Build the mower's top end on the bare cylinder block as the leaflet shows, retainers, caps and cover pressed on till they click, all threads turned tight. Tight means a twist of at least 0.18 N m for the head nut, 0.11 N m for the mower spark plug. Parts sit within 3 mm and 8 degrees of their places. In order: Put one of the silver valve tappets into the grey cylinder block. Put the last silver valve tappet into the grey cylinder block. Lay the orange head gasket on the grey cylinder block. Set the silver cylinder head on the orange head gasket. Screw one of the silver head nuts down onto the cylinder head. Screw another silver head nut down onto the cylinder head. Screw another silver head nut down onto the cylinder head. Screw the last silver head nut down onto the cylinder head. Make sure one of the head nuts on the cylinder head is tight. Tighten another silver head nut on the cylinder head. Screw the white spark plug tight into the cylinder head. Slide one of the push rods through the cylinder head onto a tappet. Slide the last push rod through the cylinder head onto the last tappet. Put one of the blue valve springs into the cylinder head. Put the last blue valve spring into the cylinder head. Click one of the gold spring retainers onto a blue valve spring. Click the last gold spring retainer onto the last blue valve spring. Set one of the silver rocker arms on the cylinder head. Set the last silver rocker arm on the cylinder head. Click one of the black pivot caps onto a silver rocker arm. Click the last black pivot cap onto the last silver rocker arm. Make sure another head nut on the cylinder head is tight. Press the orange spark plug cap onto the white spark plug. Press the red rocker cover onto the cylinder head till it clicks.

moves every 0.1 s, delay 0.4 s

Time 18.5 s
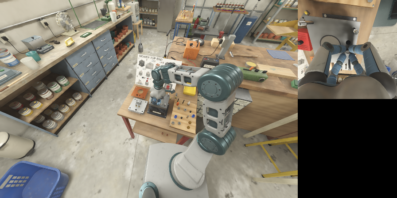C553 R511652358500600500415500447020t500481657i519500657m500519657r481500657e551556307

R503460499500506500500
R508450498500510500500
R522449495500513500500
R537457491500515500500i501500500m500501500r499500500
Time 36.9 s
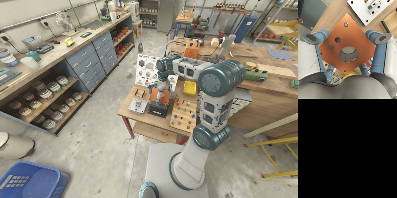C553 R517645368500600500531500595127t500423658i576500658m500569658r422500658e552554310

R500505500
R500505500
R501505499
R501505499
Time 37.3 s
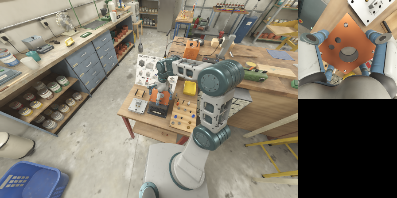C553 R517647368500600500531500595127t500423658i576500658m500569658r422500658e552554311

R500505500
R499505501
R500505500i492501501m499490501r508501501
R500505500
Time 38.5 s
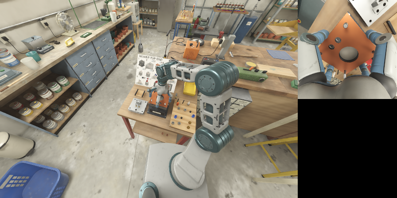C553 R517654368500600500531500595127t500423658i576500658m500569658r422500658e551557313

hold
hold
hold
hold
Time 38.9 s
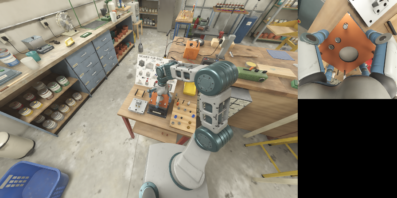C553 R517655368500600500531500595127t500423657i576500658m500569658r421500658e551557313

hold
R500500500
R501502500
R501504500
R501505500
R500505500499501500500
R500505500
R500504500500500500500
hold
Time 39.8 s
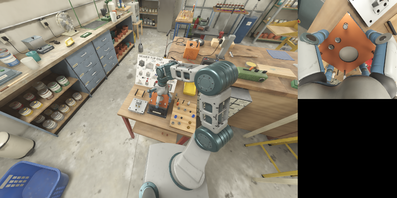C553 R517656368500600500531500595127t500423657i576500658m500569658r422500658e551557314

hold
R500500500
hold
hold
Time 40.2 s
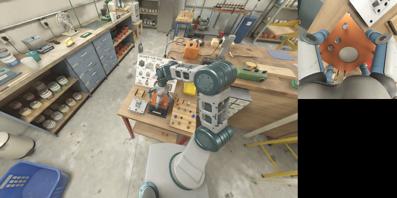C553 R517657368499600500532500595127t500423657i576500658m500569658r421500658e550557314

Rt500507501m499491500r509501501
Rt500505501i494501501m499493501r506501501
R500502500t500502500i498500500m500498500r502500500
R501503500t500499500i501500500m500501500r499500500
R501503500t500497500i503500500m500503500r497500500
Rt500495500i505500500m500505500r495500500
R500501500t500492500i509500500m500515500r492500500
Rt500495500i506500500r497500500
Ri503500500m500509499r499500500
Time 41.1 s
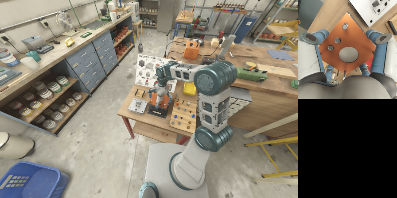C553 R517657368499600500532500595129t500422657i577500658m500570658r421500658e550557314

hold
hold
Rm500501500
hold
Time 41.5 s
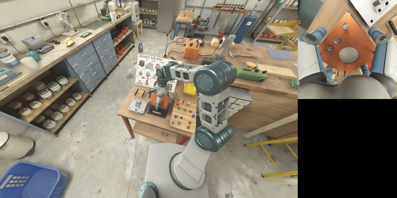C553 R517657368500600500532500595149t500414657i585500658m500582658r414500658e550557314

hold
R500488500
R498475500t500501500m500499500r501500500
R491461500i499500500
R482452502
R470449503
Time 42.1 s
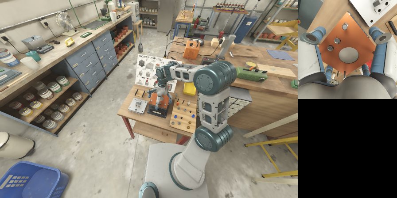C553 R518657368500600500532501595153t500414657i586500658m500586657r415500658e550557314

R458452504t500501500m500499500
R446464505i499500500
R439480506
R441506505
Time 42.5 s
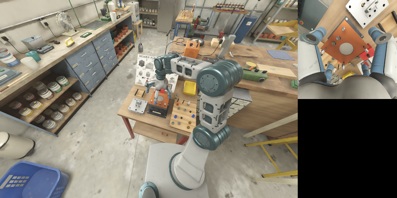C553 R512639369499600500532500595151t500415657i585500658m500585657r416500658e551554311

R447530505t500501500m500499500r501500500
R460549504
R473560503e476521516
R484566501e482523515
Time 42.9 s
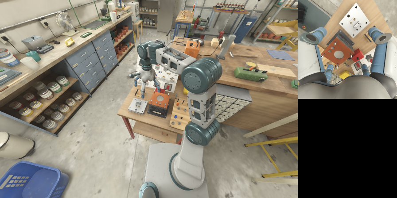C553 R489627371500600500532501595149t500416657i584500658m500584658r416500658e539555315

R491567501i499500500
R495564500
R498557499
R500544499
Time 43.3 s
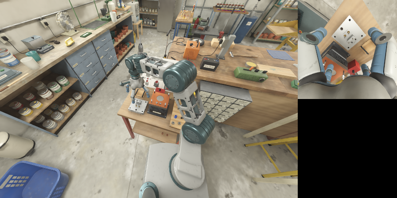C553 R474648372500600499532501595147t500417657i584500658m500583658r417500658e524562323

R501530500501500500500
R501515500
R500505500
hold
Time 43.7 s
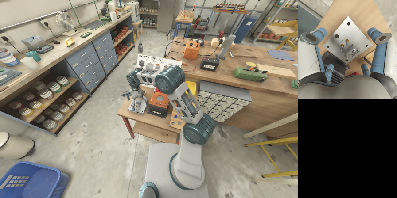C553 R472673372500600499532501595147t500417657i583500658m500583658r417500658e518572329

hold
R501506500
R501512500
R501516500
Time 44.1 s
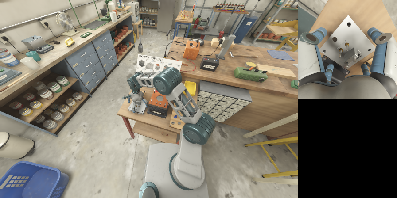C553 R472679372500600500532500595147t500417657i583500658m500583658r417500658e516575330

R500515500
R500512499
R499508500
R500504500
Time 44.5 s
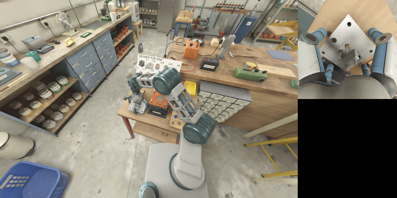C553 R472682373500600500532500595147t500417657i583500658m500583658r417500658e515576331

hold
hold
Rt500505500i496500500m500495500r504500500
hold
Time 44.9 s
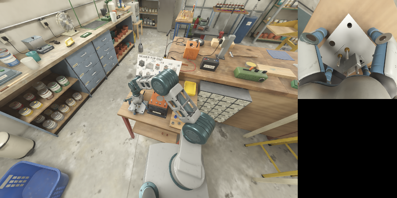C553 R472687372500600500532500595147t500417657i583500658m500583658r417500658e514579332

Rt500505500r504500500
Rt500505500i497500500m500496500r504500500
Rt500505500i497500500m500496500r499500500
Rt500505500i501500500m500496500r499500500
Rt500501500m500496500
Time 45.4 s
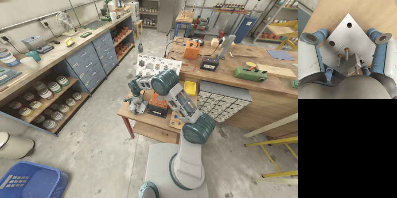C553 R472687372500600500532500595139t500421657i580500658m500579658r420500658e514579332

Rm500496500
Rt500507501i491500501m500492501r509500502
Rt500521500i470500501m500472500r530500502
Rt500534498i452500497m500454495r548500498
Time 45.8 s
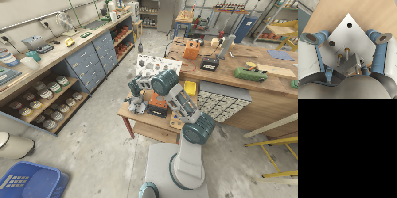C553 R472687372500600500532500595130t500426657i579500658m500575658r420500658e514579332

Rt500537497i447500495m500448492r553500495
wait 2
R500489500t500535497
R500475500
R500457500
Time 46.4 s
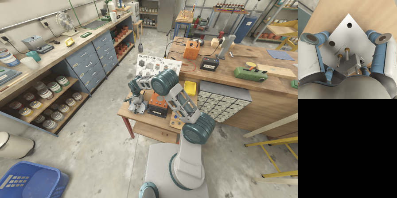C553 R472687372500600500532500595125t500428657i576500658m500572658r423500658e514579332

R502441499500498500500e516478487
R504435500500491500500
R506435500500482500500
R508443499500468500500
R509450498500457500500
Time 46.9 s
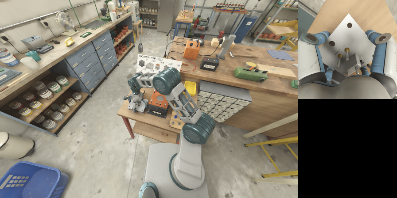C553 R473678372500600500532500595125t500428657i576500658m500572658r423500658e516574330

R512456498500451500500
R514460499500450500500
R516464499500451500500
R519467498500451500500
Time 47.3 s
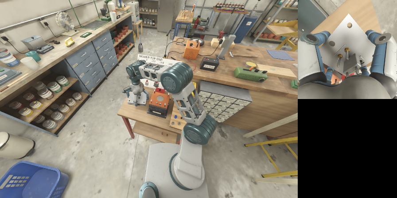C553 R475653372500600500505500600125t500428657i576500658m500572658r423500658e524565324

R523471497500450500500
R526475496500450499500
R529480496500451499500
R531485495500451500500e524497489
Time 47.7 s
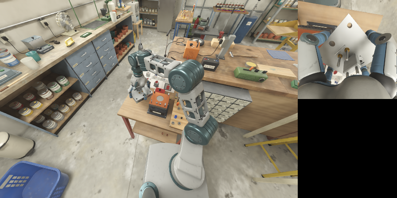C553 R481637371500600500436500577125t500428657i576500658m500572658r423500658e530560320

R534491496500451500500
R536496495500451500500
R536503495500451500500
R535509495500451500500
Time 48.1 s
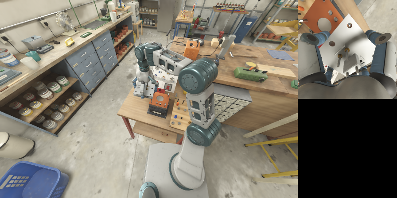C553 R491628370500600500401500513125t500428657i576500658m500572658r423500658e538556316

R532516496501454500500
R525521497501460500500
R515521498500473499500i449499494r551499495
R506517499500485499500
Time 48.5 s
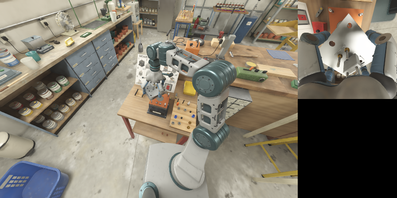C553 R506627368500600500418499442125t500428657i576500658m500572658r423500658e549555310

R501508499500494500500i449499494r551499495
Ri449499494r551499495
Ri449499494r551499495
Ri449499494r551499495
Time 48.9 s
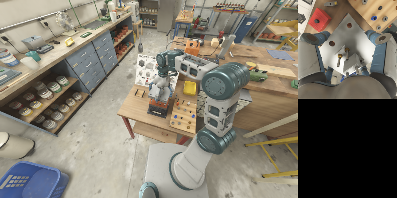C553 R517637367500600500463500407125t500428657i576500658m500572658r423500658e554555308

Ri449499494r551499495
Ri449499494r551499495
Ri449499494r551498495
R500496499i449498494r551498495
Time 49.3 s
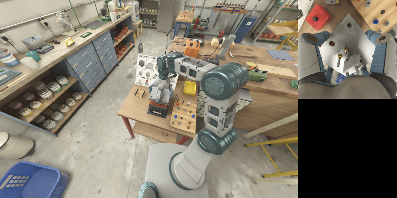C553 R517640367500600500468500405125t500428657i576500658m500572658r423500658e554555308

Ri449498494r551498495
Ri449498494r551498495
Ri449498494r551498495
Ri449498494r551498495
R500497499i449498494r551498495
R500499499i449498494r551498495
R500501499i449498494r551498495
R501502499i449498494r551498495
R501502499i449498494r551498495
R500501500i449498494r551498495
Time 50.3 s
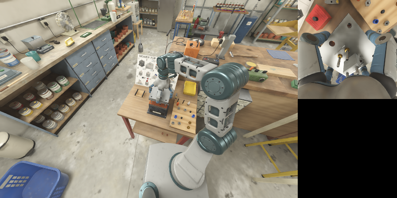C553 R517640367500600500468500405125t500428657i576500658m500572658r423500658e554555308

R500501500i449498494r551498495
R500502500i449498494r551498495
R500502499i449498494r551498495
R500502499i449498494r551498495
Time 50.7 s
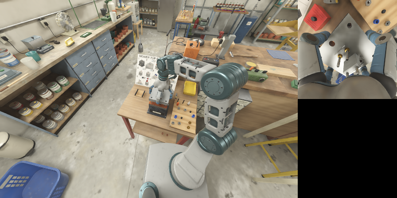C553 R517642367500600500468500405125t500428657i576500658m500572658r423500658e554555308

R500502499i449498494r551498495
R501502499i449498494r551498495
R501501500i449498494r551498495
R500501500i449498494r551498495
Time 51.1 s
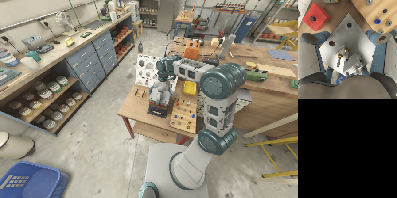C553 R517644367500600500468500405125t500428657i576500658m500572658r423500658e554556309

R500501499i449498494r551498495
R500502499i449498494r551498495
R500502499i449498494r551498495
R500502500i449498494r551498495
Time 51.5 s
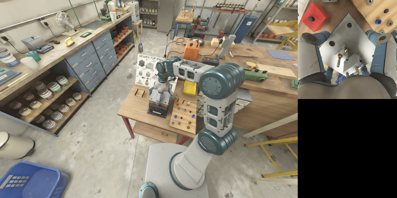C553 R517647367500600500468500405125t500428657i576500658m500572658r423500658e554556310

R500501500i449498494r551497495
R500501499i449497494r551497495
R500502499i449497494r551497495
R500502499t500536497i449497494r551497495
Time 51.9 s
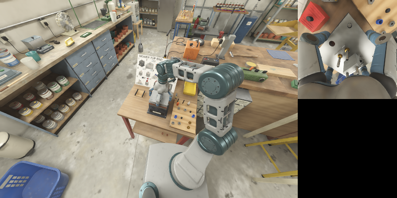C553 R517649367500600500468500405125t500428657i576500658m500572658r423500658e553557310

R500500500i449497494r551497495
Ri448497494r551497495
Ri448497494r551497495
Ri448497494r551497495
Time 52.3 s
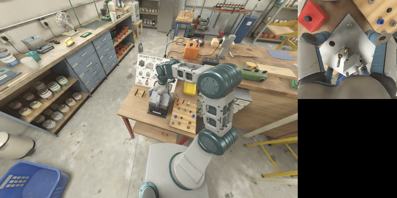C553 R517651367500600500468500405125t500428657i576500658m500572658r423500658e553557311

Ri448497494r551497495
R500497500i448497494r551497495
Ri448497494r551497495
Ri448497494r551497495
Ri448497494r551497495
Ri448497494r551497495
Ri448497494r551497495
Ri448497494r551497495
Ri448497494r551497495
R500500499t500525499i463498499m500463497r536498499
R500501499t500507500i489499501m500489500r510499501
R500502499t500499500i501500500m500501500r499500500
Rt500497500i503500500m500503500r497500500
Rt500494500i505500500m500506500r495500500
Rt500487500i512500500m500513500r488500500
Ri509500500m500510500r491500500
Rt500494501i503500500r498500500
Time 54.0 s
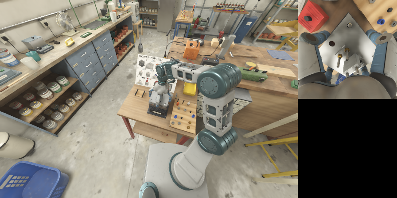C553 R517652367500600500468500405129t500426657i578500658m500574658r421500658e553557311

Rr503500500
Rt500502501
Rt500501500
hold
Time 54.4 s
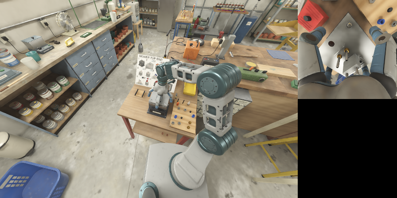C553 R517652367500600500468500405153t500413657i588500658m500585658r411500658e553557311

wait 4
R500493500
R501486500
R501479500
R500473499t500504500i497500500m500495500r504500500
R501466498
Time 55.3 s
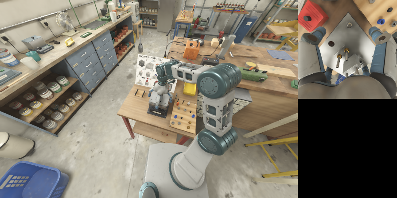C553 R517652367500600500468500405153t500414658i586500658m500586658r414500658e553557311

R504463494t500509500i491500500m500490500r509500500
R512468484t500511499i490500499m500489499r510500499
R518477474500502500500t500511499i490500499m500489499r510500499
R523491467500507500500t500511500i490500500m500489500r510500500
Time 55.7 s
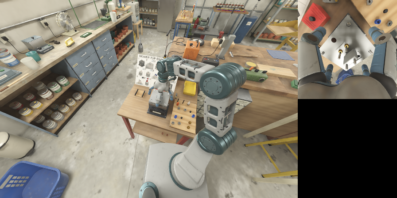C553 R517644367500600500468500405151t500415658i585500658m500585658r415500658e554555309

R525503465499511500500t500513500i489500500m500487500r512500500
R525513465499513500500t500513500i488500500m500487500r512500500
R524518466499514499500t500512500i489500500m500488500r511500500
R522522467499515499500t500512500i489500500m500488500r512500500
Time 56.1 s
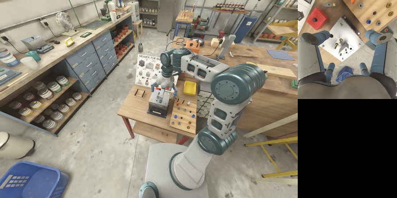C553 R522630360500600501467500406126t500428657i574500658m500572657r426500658e560551300

R521525470499516500500t500512500i488500500m500488500r512500500
R520529472500516500500t500512500i488500500m500488500r512500500
R518532475500515500500t500512500i488500500m500488500r512500500
R513537481500513500500t500512500i487500500m500488500r512500500
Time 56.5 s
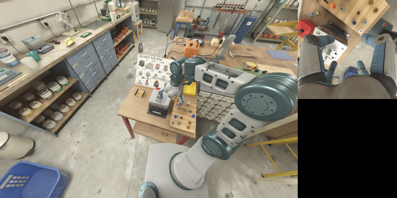C553 R532635345500600500450500413096t500443657i562500658m500558657r439500658e569549287

R509540488499510500500t500512500i487500500m500488500r513500500
R504541494499506500500t500505500i487500500m500489500r513500500
R501539498t500505500i492500500m500495500r506500500
R500533500i494500500m500495500r506500500
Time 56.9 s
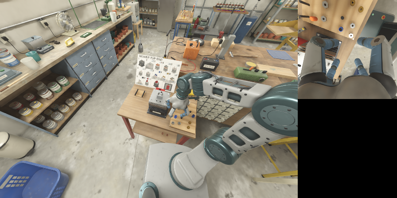C553 R541647333500600501431501427067t500458657i548500658m500545657r453500658e574548279

R500526500t500502499i497500499m500497499r504500499e490508515
R500520500t500505498i492500497m500492497r509500497
R500515499t500501500i498500500m500499500r502500500
R500508500t500499501
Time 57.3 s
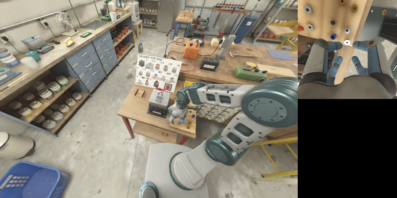C553 R543664330500600499424500435045t500468658i534500658m500532657r467500658e570549286

hold
R501500500
Rr499500500
R500501501t500501500i499500500r501500500
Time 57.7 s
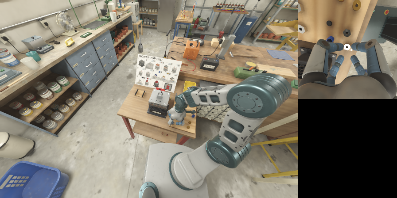C553 R543674330500600499424500434035t500473656i528500656m500527656r473500656e566552292

R500506500t500504499i493500498m500495499r507500498
R500512500t500503500i496500500m500497500r503500500
R500515500t500503499i494500498m500495498r505500498
R500515500t500501501i500500501m500499501r500500501
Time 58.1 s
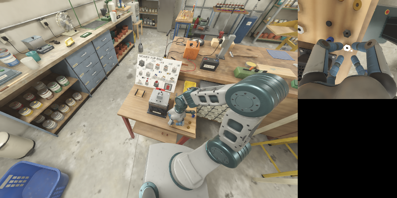C553 R543675330500600500424500434039t500470657i530500658m500529657r471500658e566552292

R500512500t500503499i496500499m500496499r505500499
R500508500t500499500i501500501m500502501r498500501
R500504500t500500501m500501501r498500501
Rt500499501
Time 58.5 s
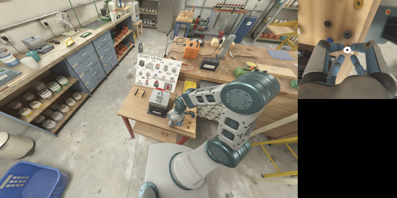C553 R543679330500600499424500434033t500474657i525500657m500526657r475500657e564554296

hold
Rt500506500i495500500m500495500r505500500
Ri495500500
Rt500506500i495500500m500495500r506500500
